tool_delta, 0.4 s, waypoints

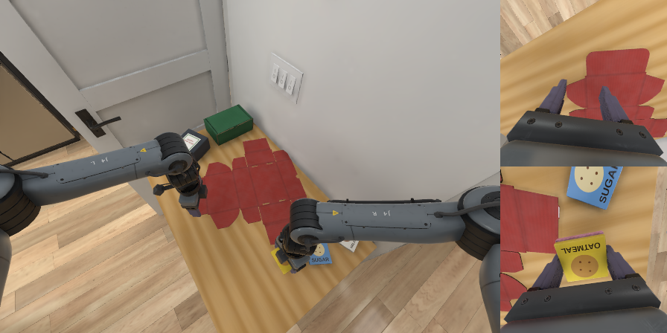R 120 707 140, 0 100 0, 51 0 -86, 76. L -180 652 299, 0 100 1, 3 -1 100, 62. Base. Head 4 55. Camera 771, 0 82 58, 100 0 0

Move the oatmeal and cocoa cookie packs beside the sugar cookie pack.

R600532508500500554497 L400501527494501478500 B500500500 E499500
